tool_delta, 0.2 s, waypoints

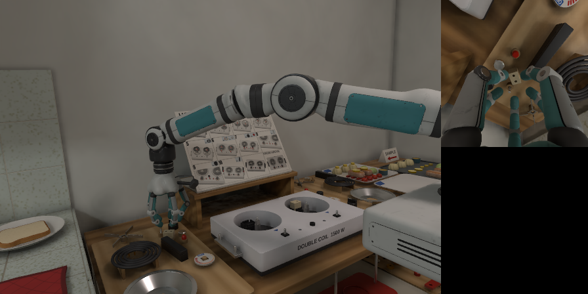R -179 368 850, 0 100 0, -97 0 -26, 46, tips 0 -31 147, 29 -10 147, 18 25 147, -18 25 147, -30 -9 147. Base. Camera 446, -1 18 98, 100 5 0

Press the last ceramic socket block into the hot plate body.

R499500502500500500501t500500500i500500500m500500500r500500500l500500500 B500501500
